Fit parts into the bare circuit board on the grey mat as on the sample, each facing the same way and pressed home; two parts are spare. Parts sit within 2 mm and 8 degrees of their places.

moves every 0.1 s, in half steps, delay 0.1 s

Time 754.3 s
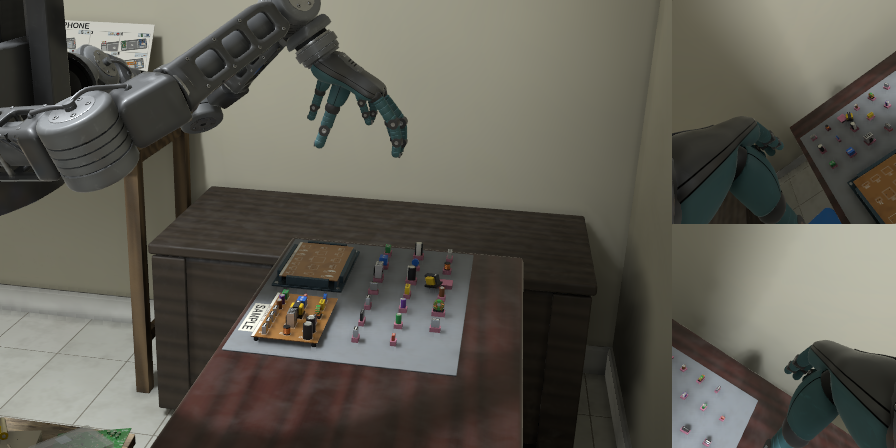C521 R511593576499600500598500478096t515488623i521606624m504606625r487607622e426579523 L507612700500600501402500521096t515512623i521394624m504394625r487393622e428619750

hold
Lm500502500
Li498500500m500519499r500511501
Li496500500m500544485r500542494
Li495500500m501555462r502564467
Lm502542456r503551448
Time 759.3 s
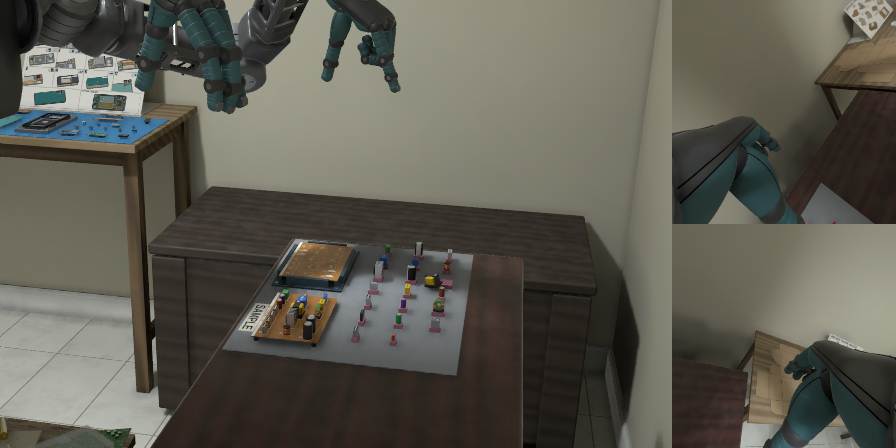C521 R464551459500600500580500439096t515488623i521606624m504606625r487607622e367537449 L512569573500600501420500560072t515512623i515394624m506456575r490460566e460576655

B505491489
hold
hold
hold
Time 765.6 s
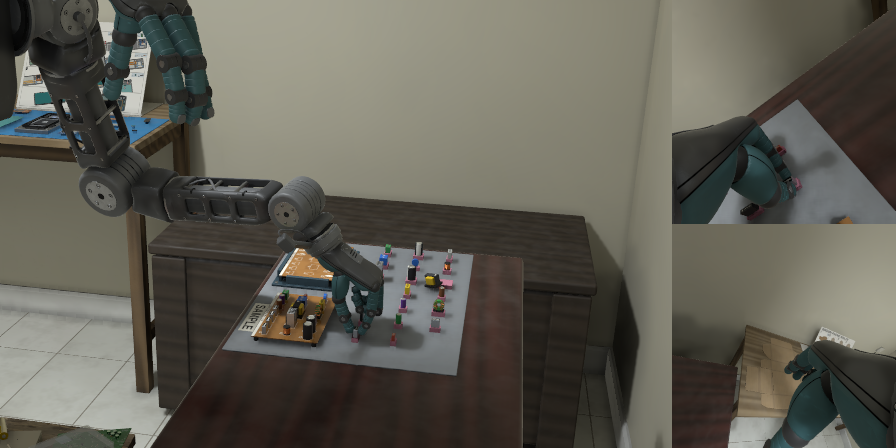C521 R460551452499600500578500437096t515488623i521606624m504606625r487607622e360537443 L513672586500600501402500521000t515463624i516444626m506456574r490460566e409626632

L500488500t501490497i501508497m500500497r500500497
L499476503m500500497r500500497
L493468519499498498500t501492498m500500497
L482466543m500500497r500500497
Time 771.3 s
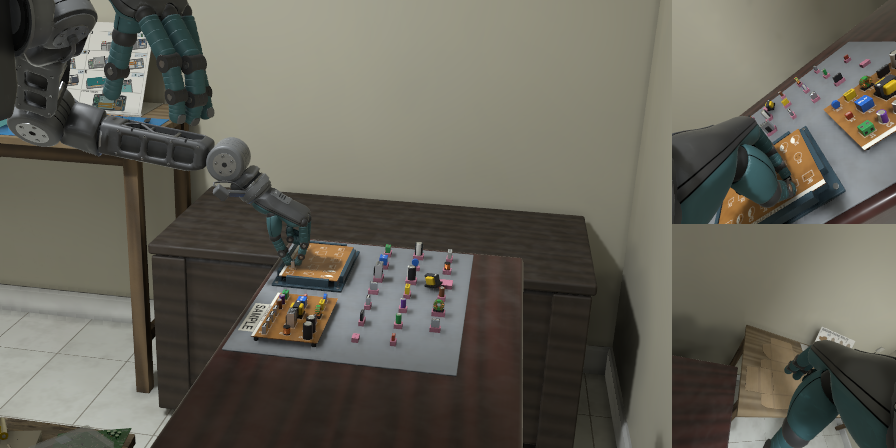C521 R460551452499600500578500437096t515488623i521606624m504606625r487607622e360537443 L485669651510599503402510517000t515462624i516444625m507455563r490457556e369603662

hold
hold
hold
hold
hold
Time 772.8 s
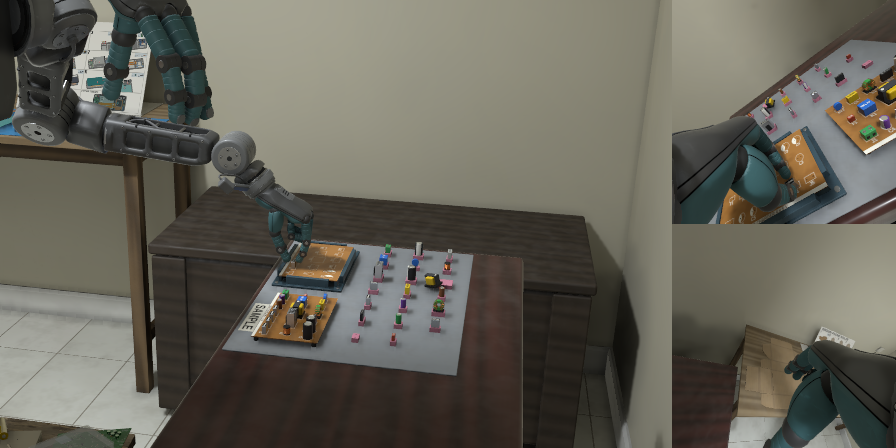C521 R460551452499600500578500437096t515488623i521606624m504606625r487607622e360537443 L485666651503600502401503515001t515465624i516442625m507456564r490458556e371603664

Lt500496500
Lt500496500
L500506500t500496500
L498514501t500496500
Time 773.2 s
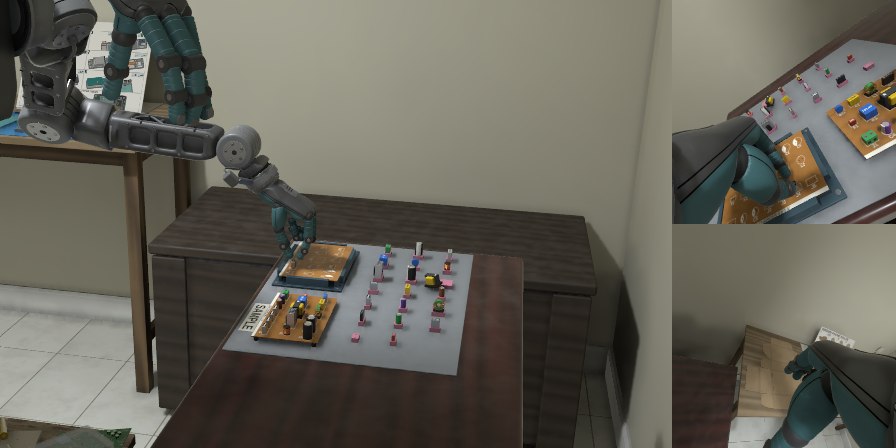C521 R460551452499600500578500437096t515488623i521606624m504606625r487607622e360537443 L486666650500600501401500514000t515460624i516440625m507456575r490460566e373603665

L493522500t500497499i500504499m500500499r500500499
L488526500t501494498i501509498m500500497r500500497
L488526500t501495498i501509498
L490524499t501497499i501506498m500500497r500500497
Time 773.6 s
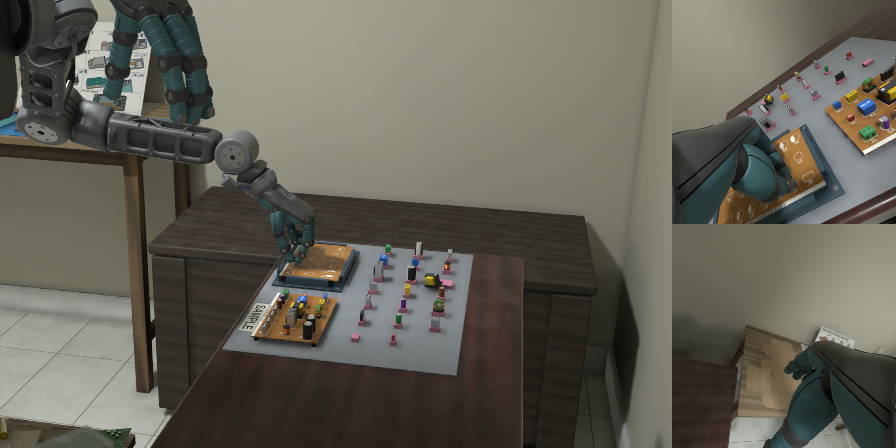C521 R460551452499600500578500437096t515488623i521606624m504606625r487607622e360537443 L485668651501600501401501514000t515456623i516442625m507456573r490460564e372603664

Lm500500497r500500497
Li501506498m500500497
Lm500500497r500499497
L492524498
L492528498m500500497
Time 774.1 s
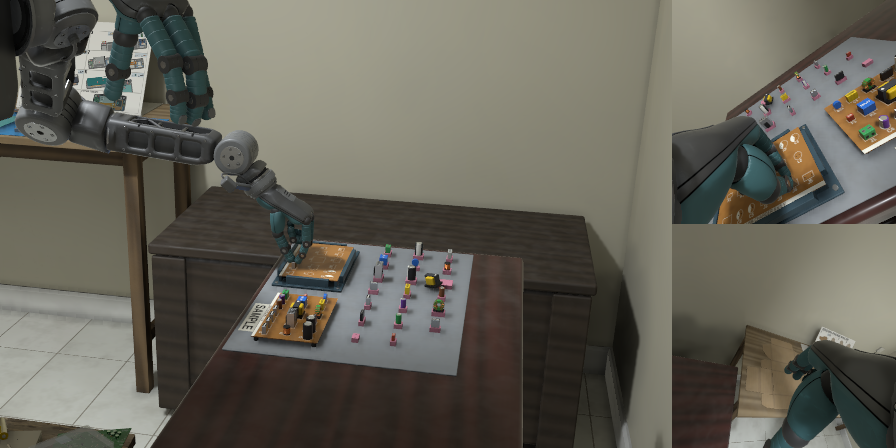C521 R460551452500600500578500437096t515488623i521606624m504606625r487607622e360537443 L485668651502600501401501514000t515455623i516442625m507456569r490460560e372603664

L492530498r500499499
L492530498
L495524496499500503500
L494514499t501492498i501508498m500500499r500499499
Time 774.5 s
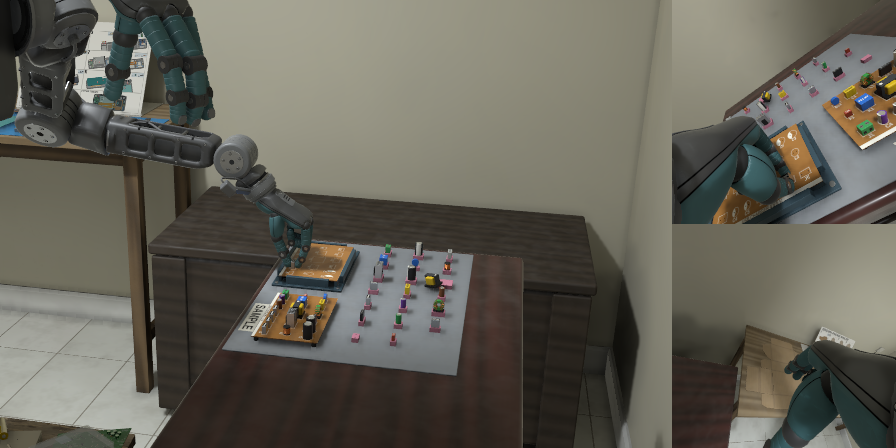C521 R460551452499600500578500437096t515488623i521606624m504606625r487607622e360537443 L485670651501600501401501514000t515459624i516442625m507456566r490458559e372604663

Lm500500498r500499498
Lt501492497
Lm500499498
L494512499t501496499i501504499m500500499
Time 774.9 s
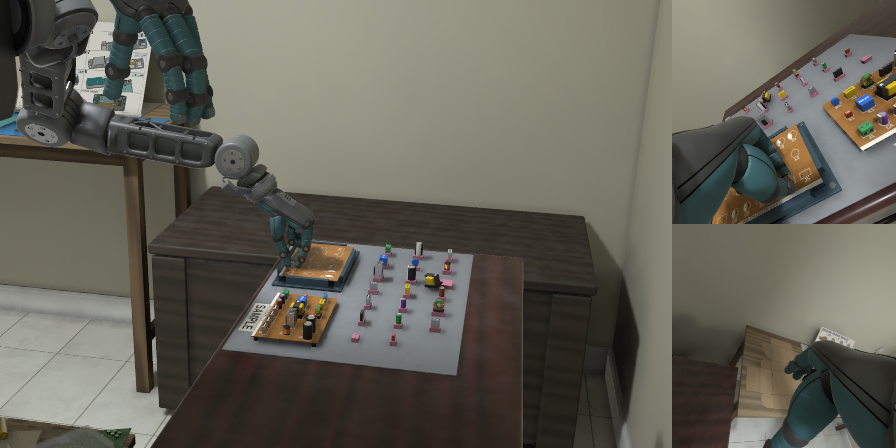C521 R460551452500600500578500437096t515488623i521606624m504606625r487607622e360537443 L485670651501600501401501514000t514459624i516442625m507456564r490457557e373604663

L494508499t500499500i500499500m500500501r500500501
L497506499t500502500i500497500
L499504498t500504500i499496500
Lt500504500i499496500
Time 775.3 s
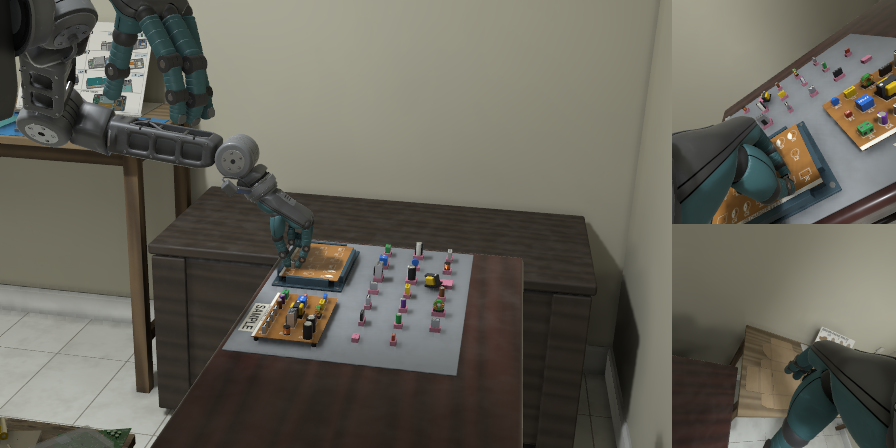C521 R460551452499600500578500437096t515488623i521606624m504606625r487607622e360537443 L485670651500600501401500514000t514460624i516441625m507455565r490457557e373604664

hold
Lt500503500
Lt500503501i499496501
Lt500503501
L501500502t500504501i499495501
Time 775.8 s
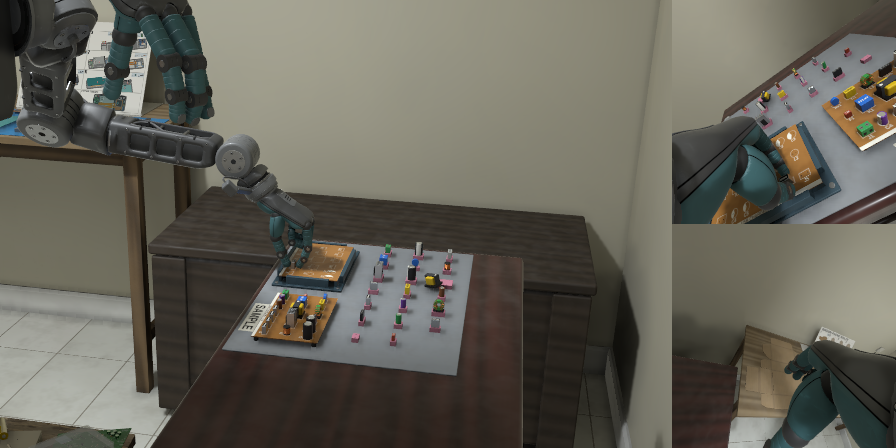C521 R460551452499600500578500437096t515488623i521606624m504606625r487607622e360537443 L485670650500600501401500514001t514463624i515439625m507455565r490457558e373604664

L506498501
L506492501i500497500
L503484501t500503500i500500499m500501501r500501501
L500482500t501501500i501504500m500499503r500502504
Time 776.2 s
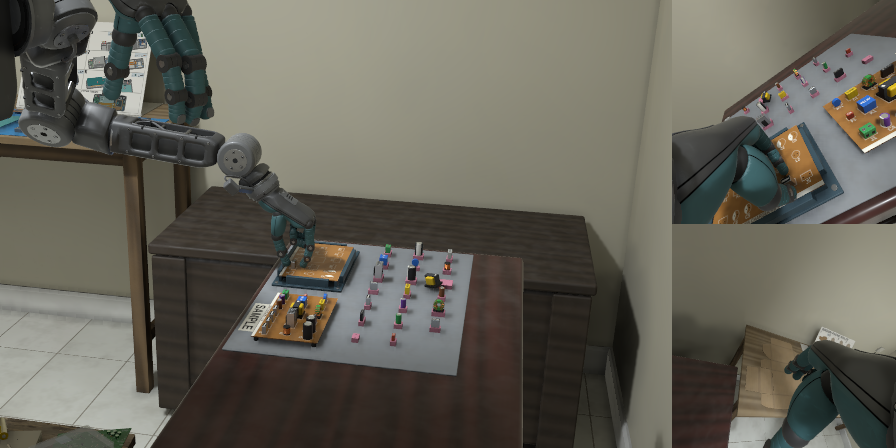C521 R460551452499600500578500437096t515488623i521606624m504606625r487607622e360537443 L486669651500600501401500514007t514467625i515434626m507455565r490457558e374604664

L500482500m499501507r500502506
L502486499t501494500i501505500m499501508r500501507
Li500506500
Lt500494500i500506500m500500503
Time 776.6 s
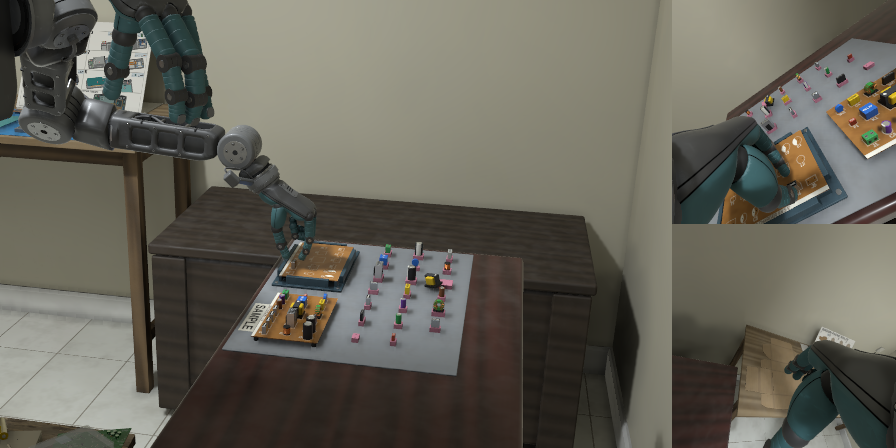C521 R460551452499600500578500437096t515488623i521606624m504606625r487607622e360537443 L486666651500600501401500514004t515467625i516438626m506457571r490460564e374603665

Lt500494500i500506500
Lt500494500i501506500
Lt500497499
Lt500492497i501508497m500500499r500500499
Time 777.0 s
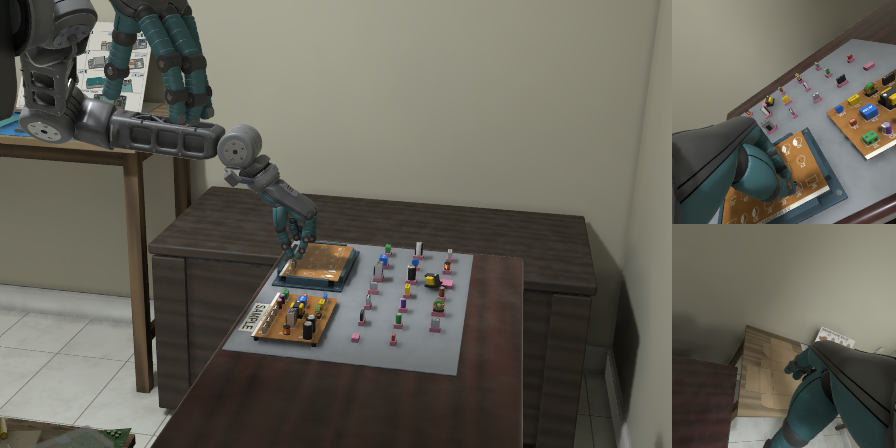C521 R460551452499600500578500437096t515488623i521606624m504606625r487607622e360537443 L486666651500600501401500514000t515459625i516445626m506457574r490459566e374603665

Lt501485494i502515494m500500497r500500497
Lt501484495i502515494
Lt501494498i501505498m500500497r500500497
Lt501496499i501504499m500500497r500500497
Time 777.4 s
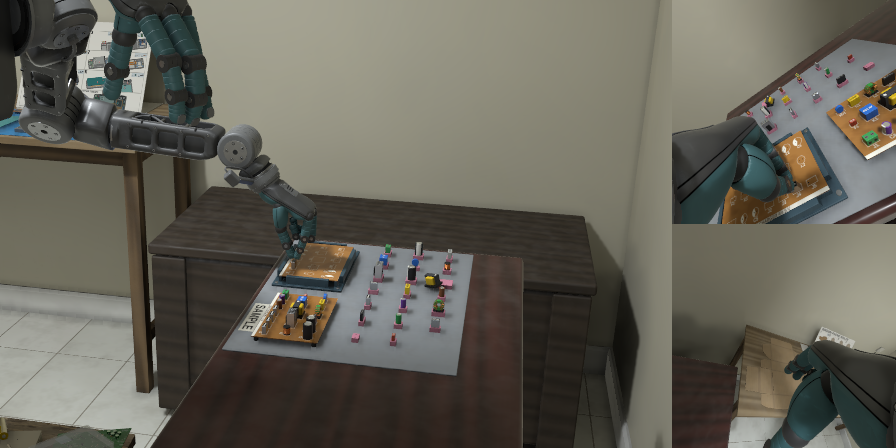C521 R460551452499600500578500437096t515488623i521606624m504606625r487607622e360537443 L486666651500600501401500514000t515457624i516447626m506457572r490459563e374603665

L498502501m500500497
L498506501m500500497r500499498
L496510501t500496498
L496512501
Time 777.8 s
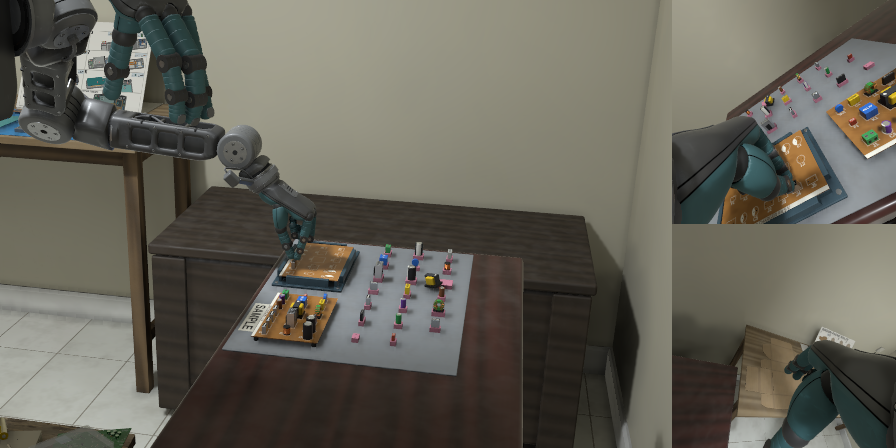C521 R460551452499600500578500437096t515488623i521606624m504606625r487607622e360537443 L485666651500600501401500514000t515458625i517446626m506456568r490459561e373603665

L496510501
Lt501489496i502511496m500500501
Lt502481493i503518492m500499499r500500499
Lt502479492i503520491m500499498r500499498
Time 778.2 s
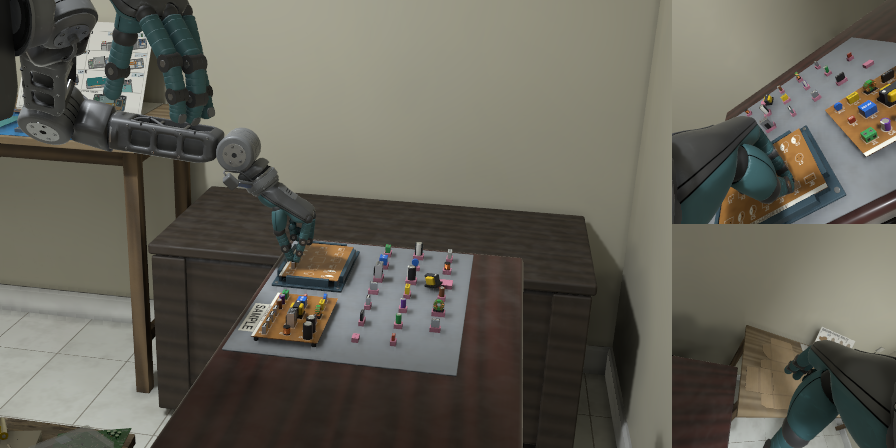C521 R460551452499600500578500437096t515488623i521606624m504606625r487607622e360537443 L485667651500600501401500514000t515458624i517447626m506456568r490458560e373603664

Li503520491m500500497r500499497
L493510500t503480492m500500497
L490516499r500499498
L488524500m500499498
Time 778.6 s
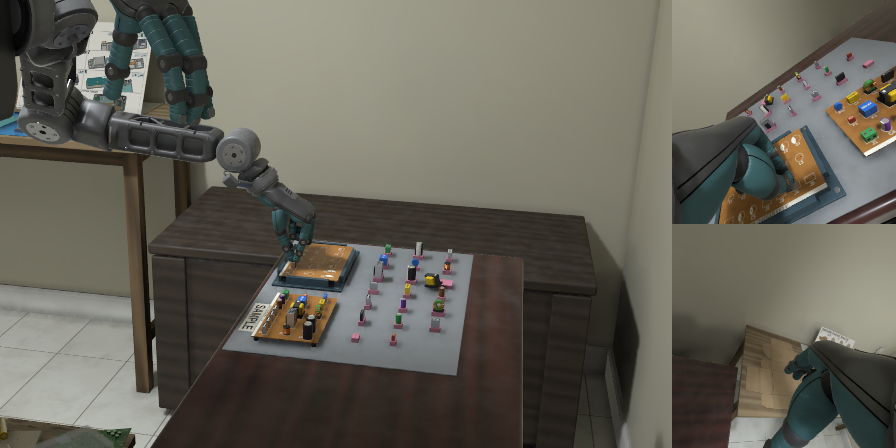C521 R460551452500600500578500437096t515488623i521606624m504606625r487607622e360537443 L485667651501600501401501514000t514456624i517447626m506456564r490457557e373603664

L486530500
L483532499
hold
hold
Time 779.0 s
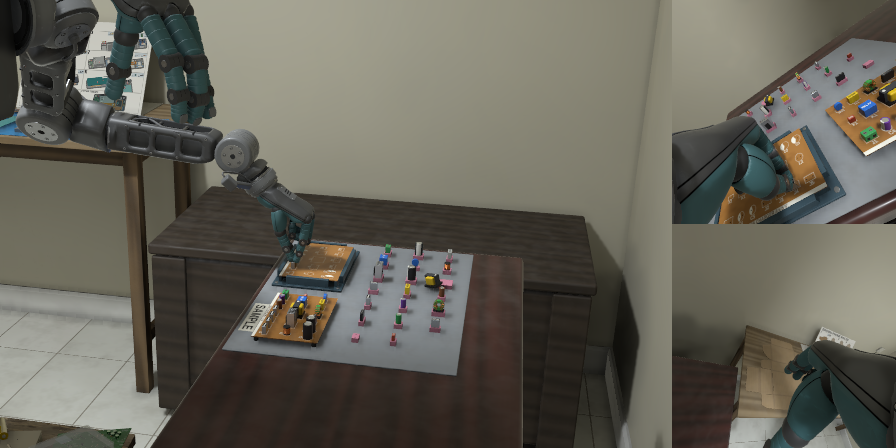C521 R460551452500600500578500437096t515488623i521606624m504606625r487607622e360537443 L485667651502600501401502514000t514455624i517447626m506455563r490457556e372603664

L486534500
L486536500
L483538499t503484493i503518492
L481540500t503483493i503520492
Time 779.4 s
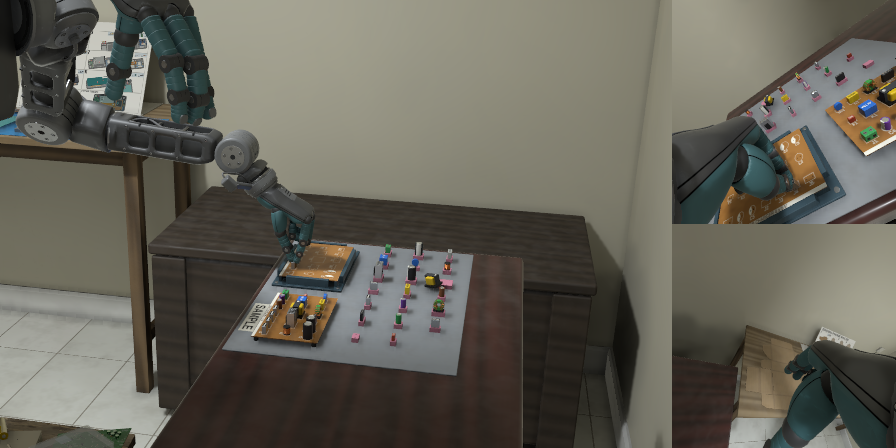C521 R460551452500600500578500437096t515488623i521606624m504606625r487607622e360537443 L485668651502600501401502514000t514455624i517447626m506455563r490457556e372603664

L481542500t504482493i504521491
Lt503487495i503516493
Lt503493498i502511496m500501502r500501501
Lt503494498i502509497m500501503r500502503
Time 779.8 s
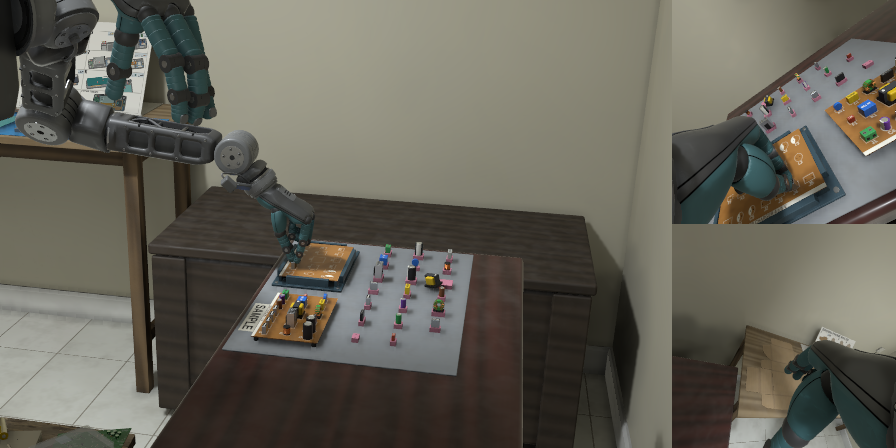C521 R460551452500600500578500437096t515488623i521606624m504606625r487607622e360537443 L485668651502600501401502514000t513455623i516446626m506455563r490457556e372603664

L484536501m500501504r500502504
L491512501
L500488500
L503484501m500500502r500500501
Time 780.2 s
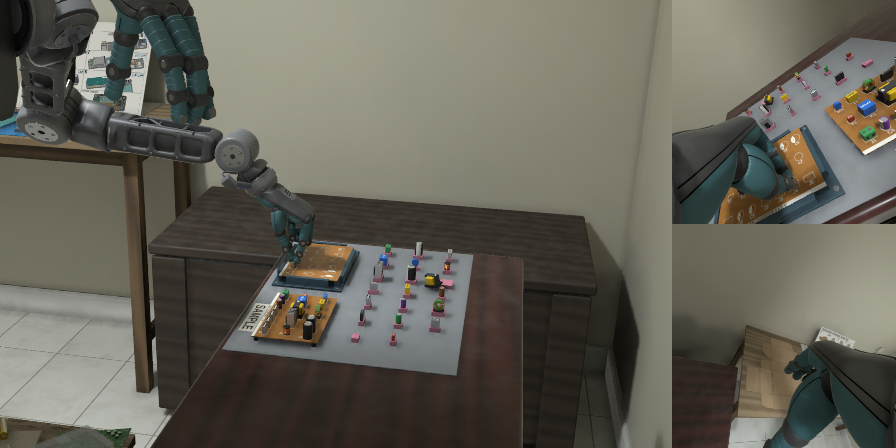C521 R460551452500600500578500437096t515488623i521606624m504606625r487607622e360537443 L485667651501600501401500514000t514455624i517445626m506456567r490459560e372603664

Li501511496
Lt502491497i501511496m500500501
Lt502490497i501512496
L502500499t502489496i502513495m500500499r500500499
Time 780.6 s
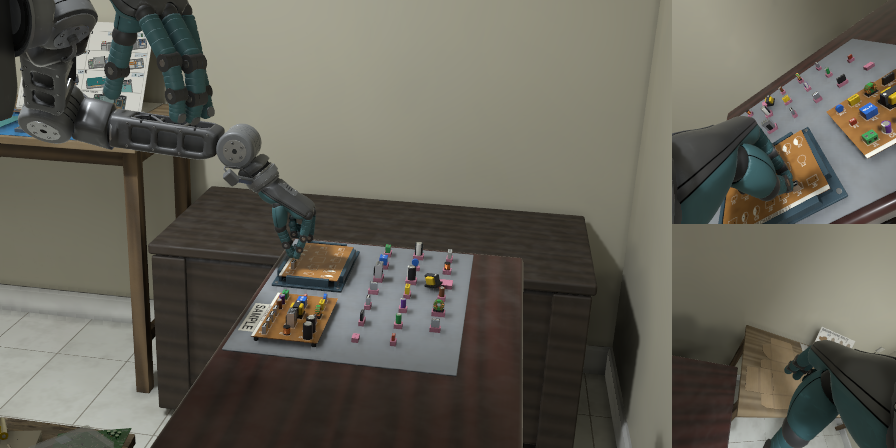C521 R460550452499600500578500437096t515488623i521606624m504606625r487607622e360537443 L485665651500600501401500514000t514456624i517447626m506456569r490459561e373603665

L518492505t502488496i502514495m500500498
L535486513500502500500t503486495i503515494r500499498
L566488524500504500500t503485494i503516493m500500498
L591494533500504500500t502490496i502512496m500500498r500500498
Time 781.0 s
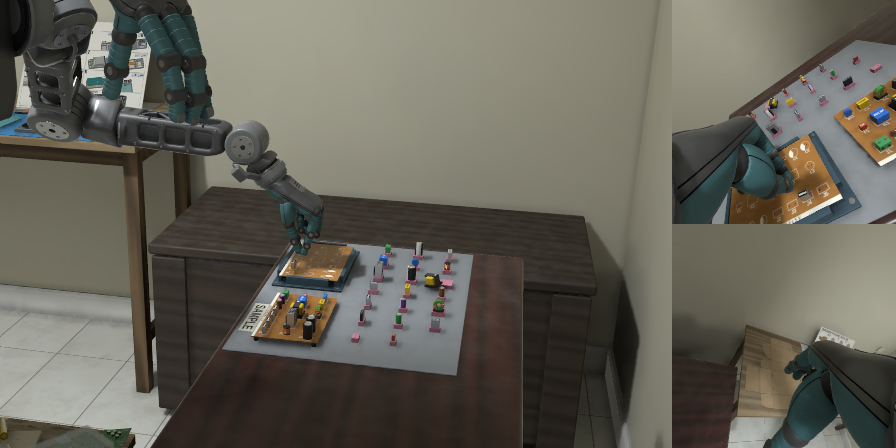C521 R460551452499600500578500437096t515488623i521606624m504606625r487607622e360537443 L493664654500600501401499515000t513456624i517447626m506456567r490458559e381602667

L609496539500506500500t502497497i501505497m501500500r500501500
L610500540500506500500t502509499i500494499m500500505r500502504
L607504540502506499500t501516500i498487500m500501508r500501506
L600506535t500516501i498486501m499500506r500501506
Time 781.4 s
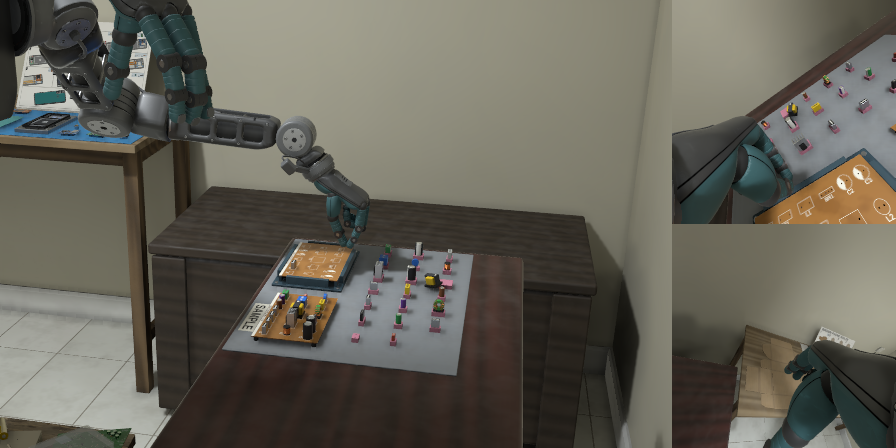C521 R460551452499600500578500437096t515488623i521606624m504606625r487607622e360537443 L513663661499600501402499519000t514460623i517445625m507456569r490460561e399601670

L575508527499504498500t500510501m500501503r500500504
L547510517m500500502
L520508508502500499500i499499500
Lm500499501
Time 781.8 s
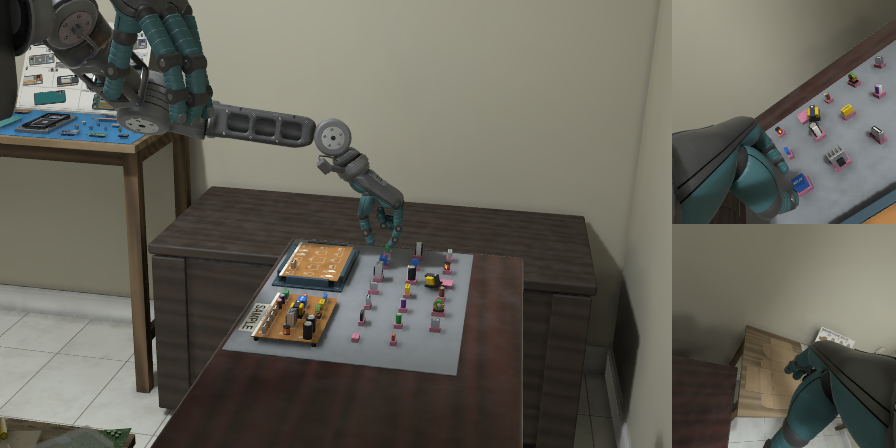C521 R460551452499600500578500437096t515488623i521606624m504606625r487607622e360537443 L528665666500600500402500521013t515473624i516433626m506457574r490460566e416599668

Lt500499500
L498502501
L500504500
L503514491
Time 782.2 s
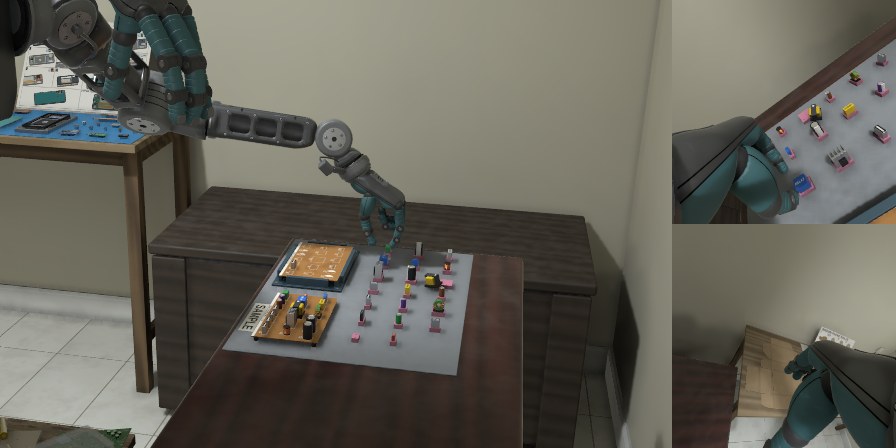C521 R460551452499600500578500437096t515488623i521606624m504606625r487607622e360537443 L528665666500600501402500521013t515472624i515433626m506456575r490460566e417599668

L506526484
L504530488
L501524497t500496500i500506500
L498516501
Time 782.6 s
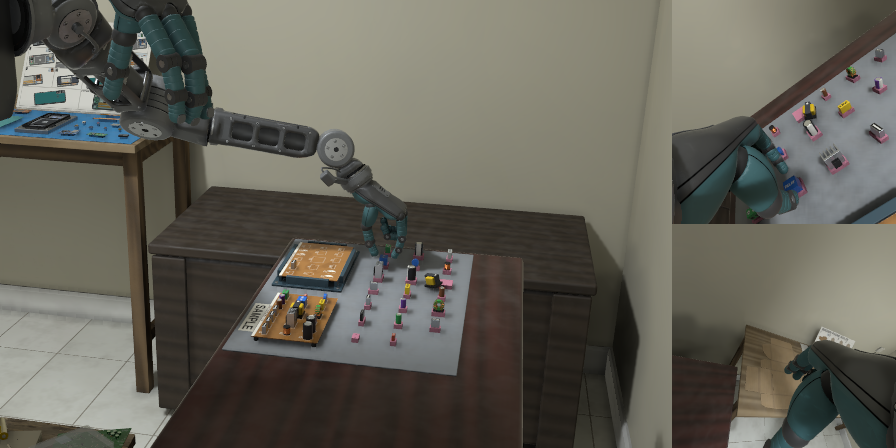C521 R460551452499600500578500437096t515488623i521606624m504606625r487607622e360537443 L529670664500600501402500521012t515472624i515433626m506456575r490460566e419601666

L500510500t500496500i501506500
Lt500497500i501506500
Lt500497500i501506500
Lt500501500i500504500
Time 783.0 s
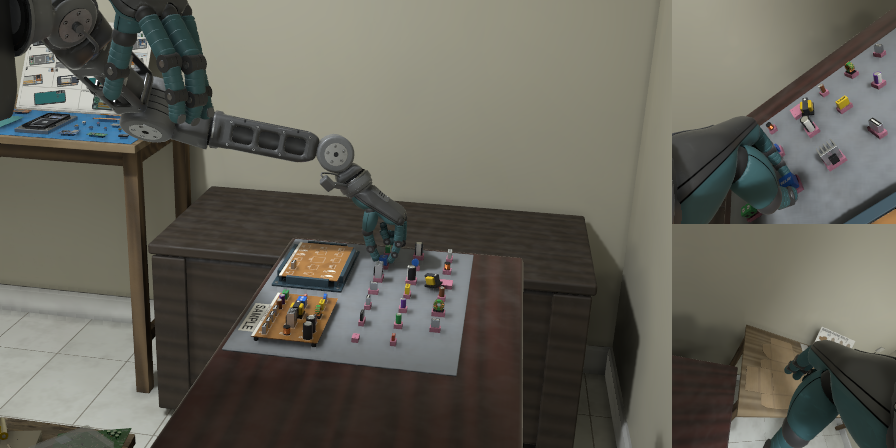C521 R460551452499600500578500437096t515488623i521606624m504606625r487607622e360537443 L529672664500600501402500521005t515468624i516440627m506456575r490460566e419602665

Lt501496499i501506498m500500499
Lt501491497i501509496m500500497r500500497
L498490501
L497478502t501490498i502510497m500500497r500500497
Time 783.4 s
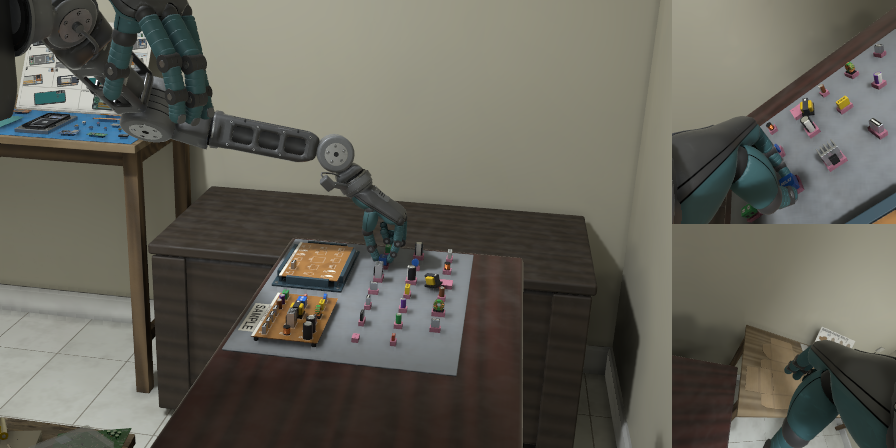C521 R460551452499600500578500437096t515488623i521606624m504606625r487607622e360537443 L529672664500600501402500521003t515467624i516442626m506456573r490460564e419602665

L484472505m500500497r500500497
L467474508500498500500m500500497
L434484512m500500497r500500497
L409492519499496498500
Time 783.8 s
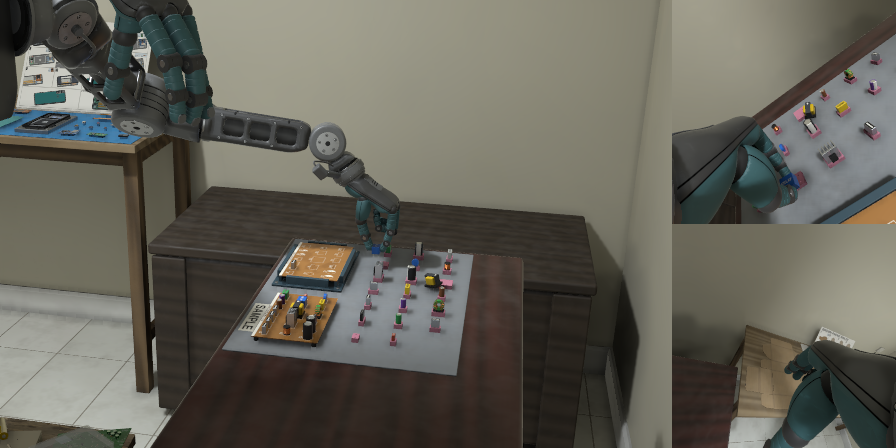C521 R460551452499600500578500437096t515488623i521606624m504606625r487607622e360537443 L524666665501600501402500520003t515467625i516442626m506456569r490460561e414600668

L397500522499494498500t501491497m500500497r500499497
L402504521499494498500
L427508517499496498500m500500497r500499498
L454510511e456494502
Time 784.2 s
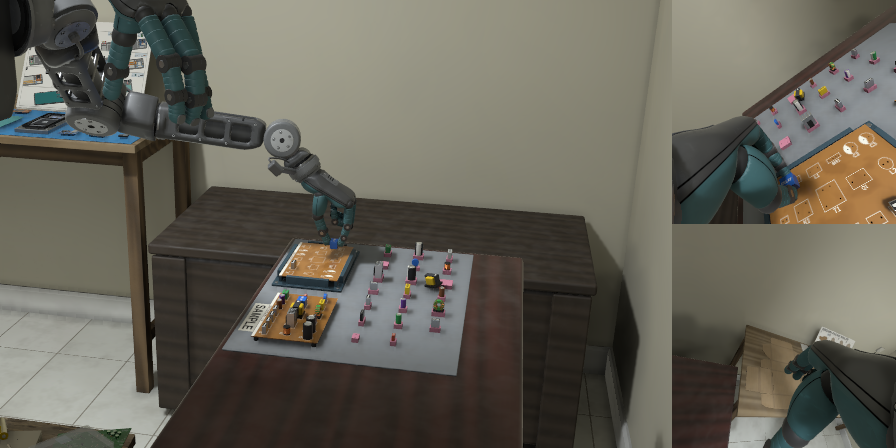C521 R460551452499600500578501437096t515488623i521606624m504606625r487607622e360537443 L503666670502600501401502516003t515467624i516442626m507456566r490459558e393601670

L479508504m500500497r500499499e481494503
hold
hold
hold
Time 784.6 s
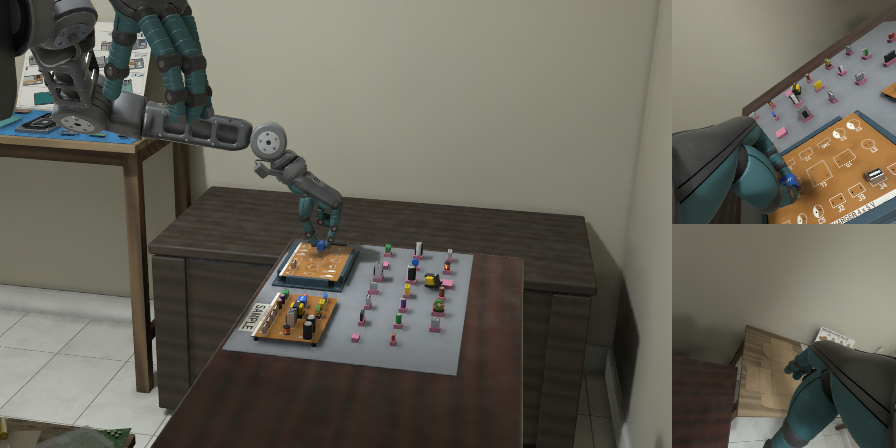C521 R460551452499600500578500437096t515488623i521606624m504606625r487607622e360537443 L499667671502600501401502516003t515467624i516442626m507456563r490458557e387600671

L503502501499502506500
L503504501498504508500
L504504499499504506500
L502506499
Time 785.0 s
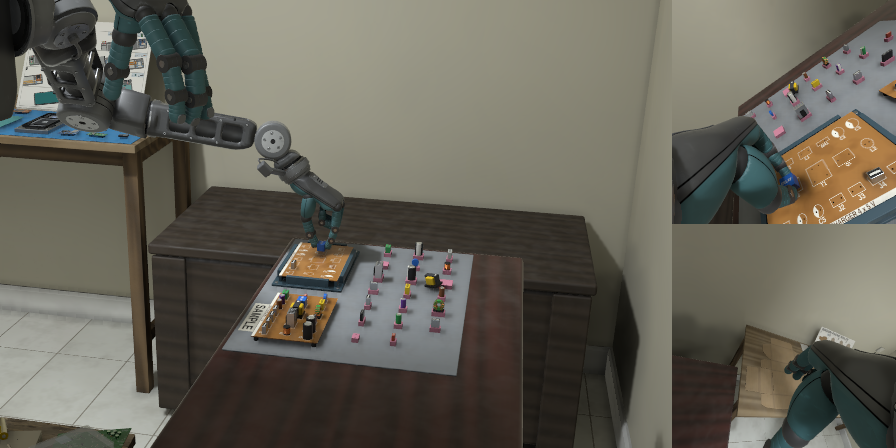C521 R460551452499600500578500437096t515488623i521606624m504606625r487607622e360537443 L499668671498600500402499518003t515467624i516442626m507456563r490458557e389599671

L500506500
L498506501
hold
hold
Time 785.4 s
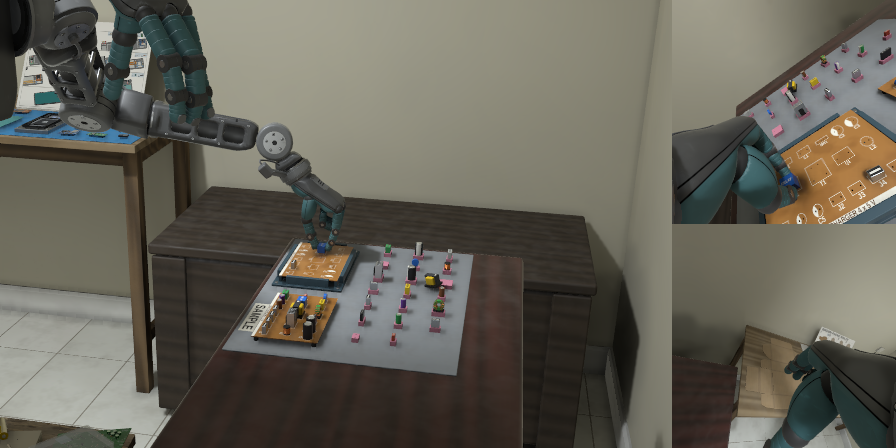C521 R460551452499600500578500437096t515488623i521606624m504606625r487607622e360537443 L499669671498600500402498519003t515467624i516442626m507456563r490458557e389599671

hold
L500500500t501493498i501508497m500499500r500499499
L500502500t500498499i500503499m500499500r500500499
Lt500501500i500499500m500501500r500501500
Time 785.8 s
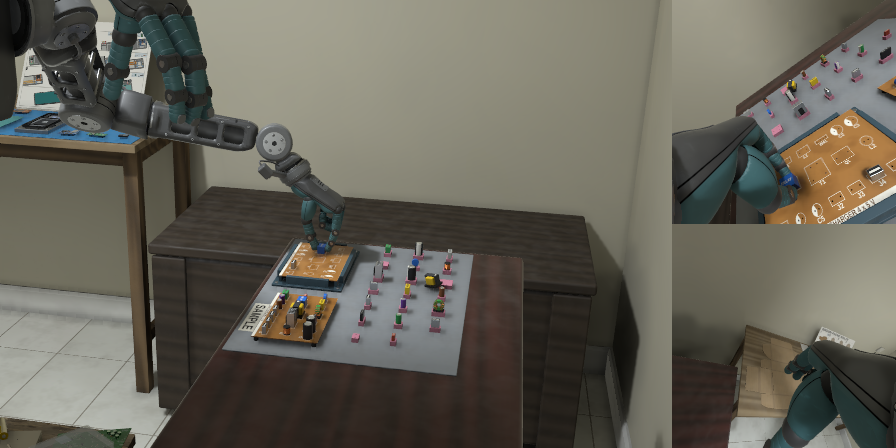C521 R460551452499600500578500437096t515488623i521606624m504606625r487607622e360537443 L499669671498600500402498518004t515467624i516442626m507455563r490457556e389599671

Lt500503500i500497500m500501500r500501501
Lt500504500i500496500r500500501
hold
L500498500t501500500i499496500m500500502r500500502
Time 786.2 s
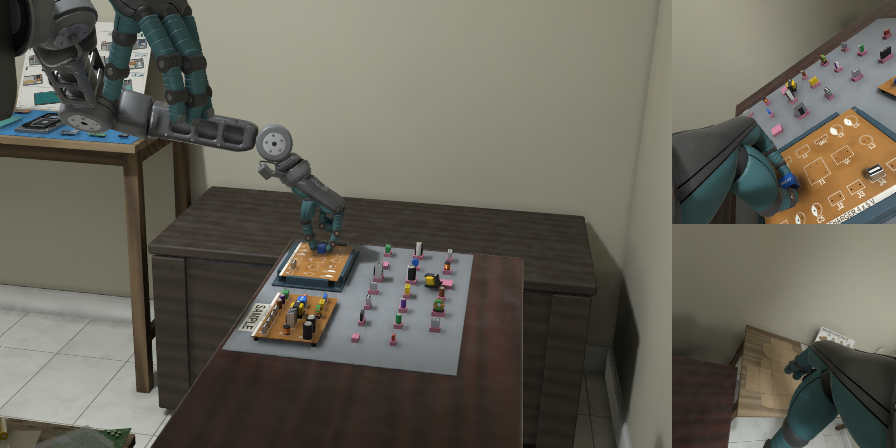C521 R460551452499600500578500437096t515488623i521606624m504606625r487607622e360537443 L499669671498600500402498518009t515471624i516439626m507456563r490458557e389599671

L497482499502496499500t500498500m500501507r500501505
L496470501502492496500i499499499m500500505r500502506
L496478501m500500504r500501506
Lm500500502r500501504
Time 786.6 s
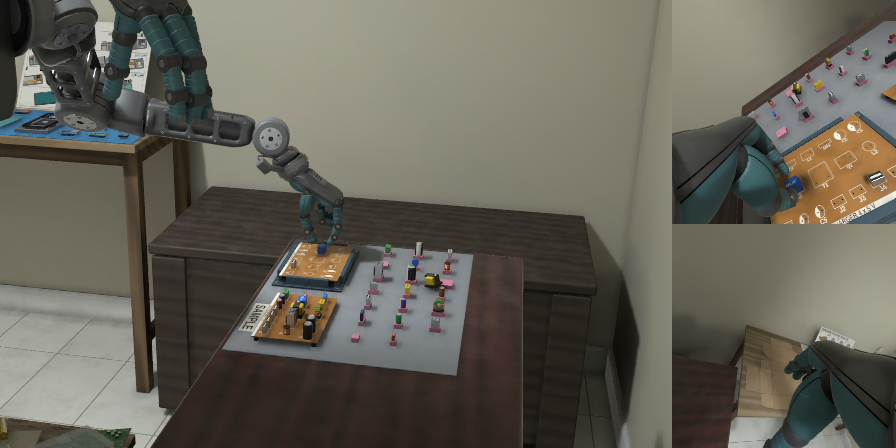C521 R460551452499600500578500437096t515488623i521606624m504606625r487607622e360537443 L498665671500600501401500515009t515470624i515436626m507457568r490459562e387599671

Lr500500503
Lt500496500i500504500m499500505
hold
L502502499t500496500i500504500
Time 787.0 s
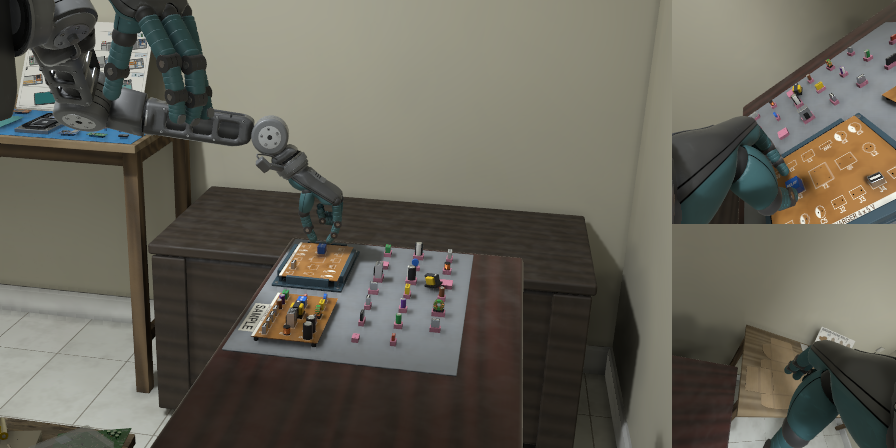C521 R460551452499600500578500437096t515488623i521606624m504606625r487607622e360537443 L498665671500600501401500515006t515468624i515438625m506457572r490460566e387599671

Lt500496500i501504500
Li501504500
Lt500496500i501504500
Lt500496500i500504500
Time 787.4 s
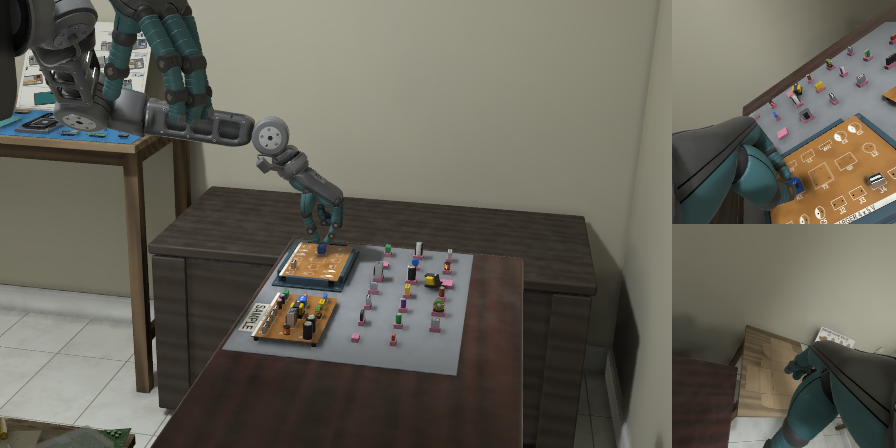C521 R460551452499600500578500437096t515488623i521606624m504606625r487607622e360537443 L498665671500600501401500515000t515464624i516443625m506457574r490460566e387599671

Lt500496500i500504500
Lt500496500i500504500
Lt500496500i501504500
Lt500496499i501505499
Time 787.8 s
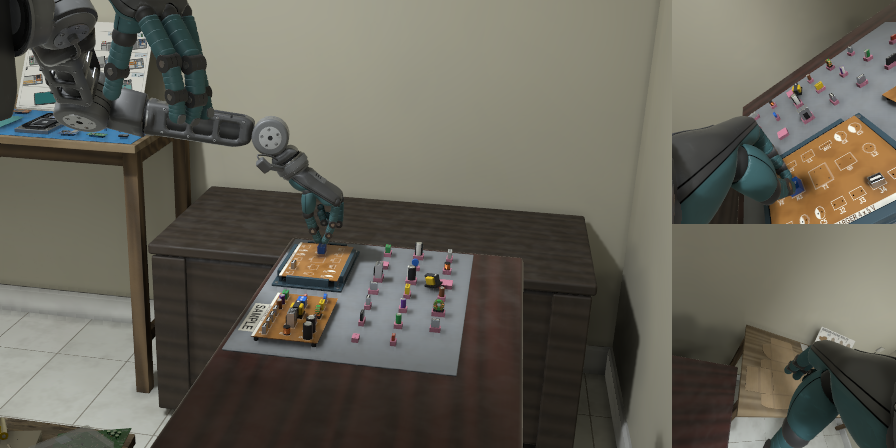C521 R460551452499600500578500437096t515488623i521606624m504606625r487607622e360537443 L498665671500600501401500515000t515460624i516446626m506457574r490460566e387599671

Lt501491497i502510497m500500497r500500498
L500502500r500500497
Lt500495498i500505498m501500497r500500497
Lt500495499m501500497r500500497
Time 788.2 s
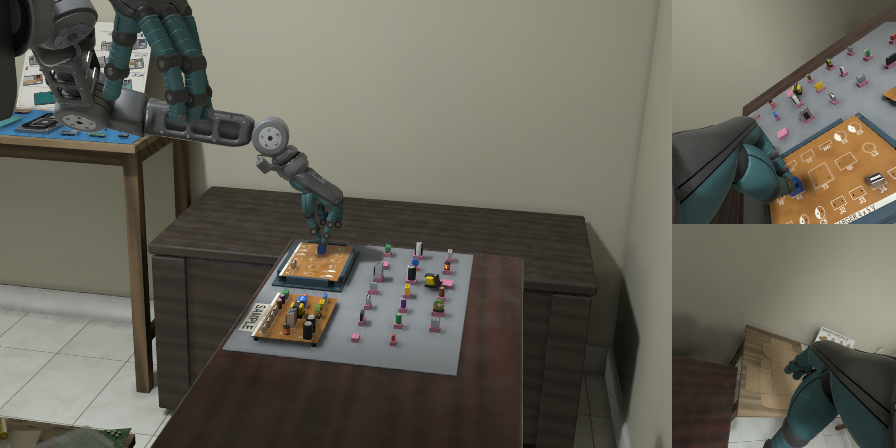C521 R460551452499600500578500437096t515488623i521606624m504606625r487607622e360537443 L498665671500600501401500515000t515458624i517448626m506457571r490460564e387599671

Lm500500497r500500497
Lt500495499r500499498
Lt500496498m500499499
L500502500i501505499
L498508501
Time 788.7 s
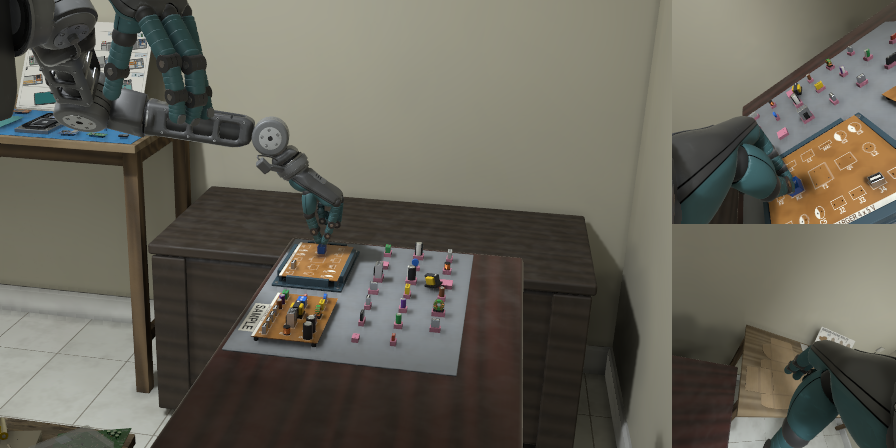C521 R460551452499600500578500437096t515488623i521606624m504606625r487607622e360537443 L498666671500600501401500515000t515459624i516447626m506456568r490459560e387599671

L496518501
L490526499
L483536499t501494498i501506498
L476544499t501490497i501509497m500500499
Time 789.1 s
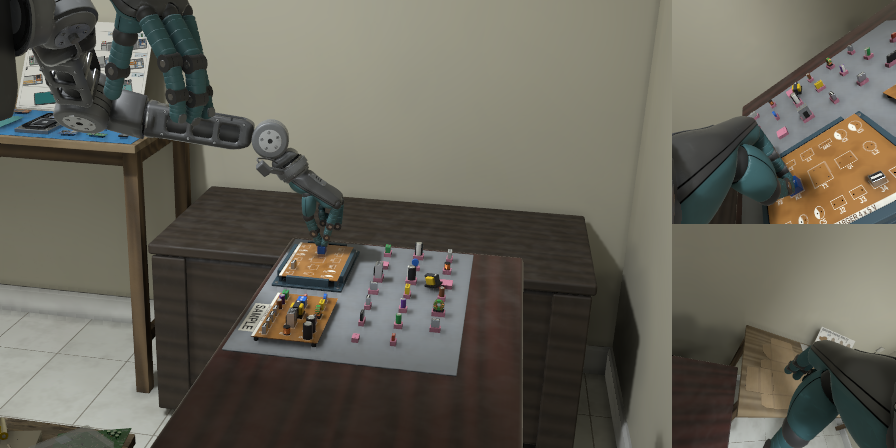C521 R460551452500600500578500437096t515488623i521606624m504606625r487607622e360537443 L499667671501600501401501515000t515459624i517448626m507456568r490459560e387600671

L476546499t502489497i502510496m500500498r500500498
Lt502488496i502513495m500500497r500499498
L477544498t502487496i502514494m500500497r500499497
hold
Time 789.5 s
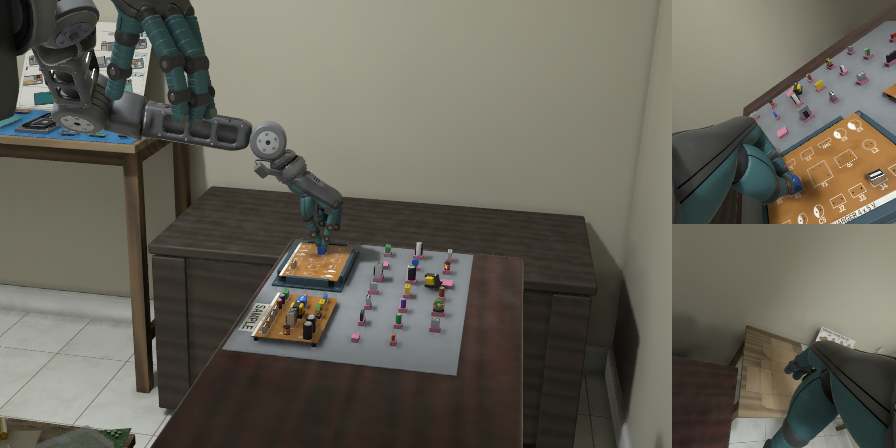C521 R460551452500600500578500437096t515488623i521606624m504606625r487607622e360537443 L499667671502600501401502515000t515458624i517447626m507456566r490458559e386600670

L480540499
L490516499m500499498r500499499
L500492500
L503488501
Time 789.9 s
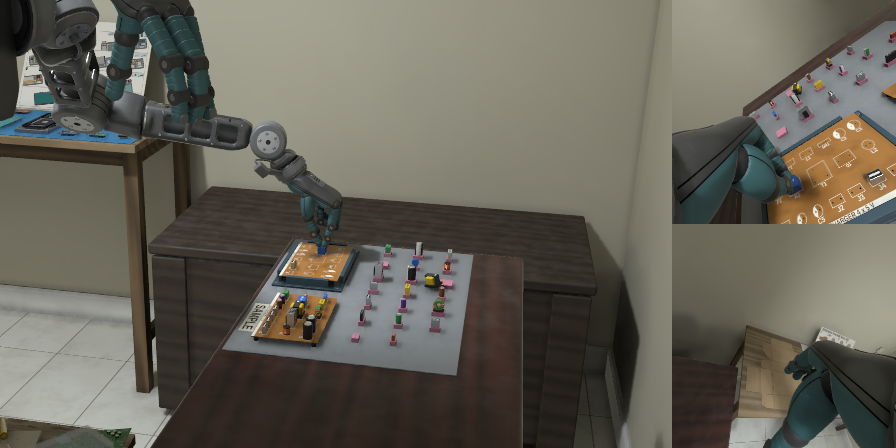C521 R460551452500600500578500437096t515488623i521606624m504606625r487607622e360537443 L498667671501600501401501515000t514457624i516446626m507455564r490457557e386600671

L503490501i503516494r500500499
hold
hold
hold
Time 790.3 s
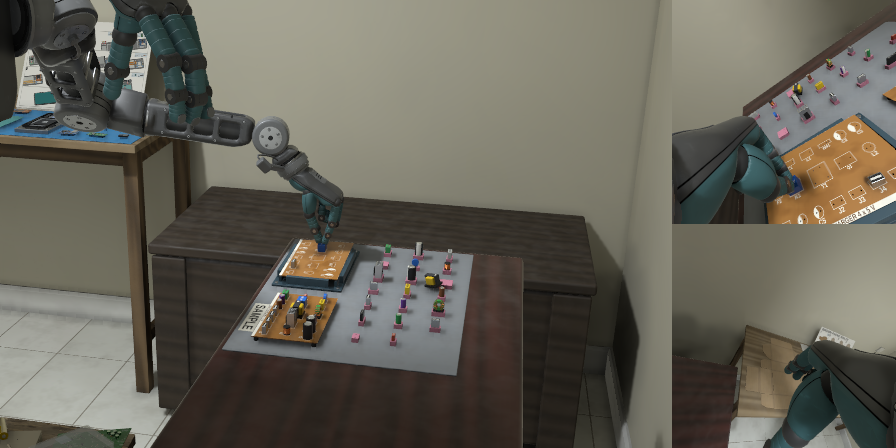C521 R460551452499600500578500437096t515488623i521606624m504606625r487607622e360537443 L499665671500600501401500515000t515458624i517447626m507455563r490457556e387599671

L500502500
L500506500
L500508500
L500510500
